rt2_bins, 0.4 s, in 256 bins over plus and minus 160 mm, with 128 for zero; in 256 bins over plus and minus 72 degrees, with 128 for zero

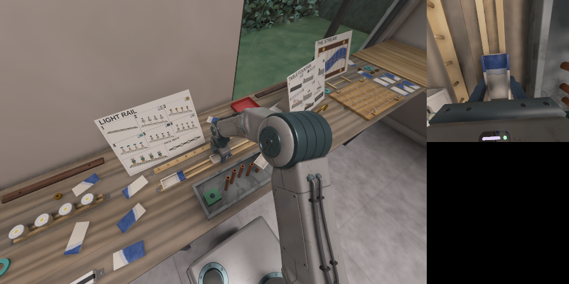R 187 544 30, 0 -1 -100, -1 -100 1, 50. Base. Head 60 54. Camera -40 214 717, 29 51 -81, 87 -50 0

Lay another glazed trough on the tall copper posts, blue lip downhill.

0 128 127 158 129 128 128 163 128 128 128 128 128
